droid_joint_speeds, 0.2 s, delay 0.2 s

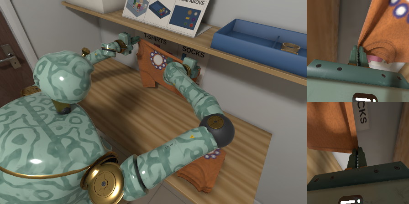R joints 132 31 -102 99 -164 78 -29, 730 -131 317, 96 -1 -29, 29 2 96, 4. L joints 86 47 -47 109 32 -71 -16, 723 268 349, 100 1 2, 2 1 -100, 4. Torso joints 169. Base. Camera 50 -423 732, 57 46 -67, 66 -75 4

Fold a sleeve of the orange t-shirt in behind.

[0.26, 0.06, -0.18, 0.30, 0.05, 0.10, 0.17, 0.95, 0.03, 0.14, 0.05, 0.28, 0.41, -0.35, 0.07, 0.94, -0.009, 0.000, 0.000, 0.00]
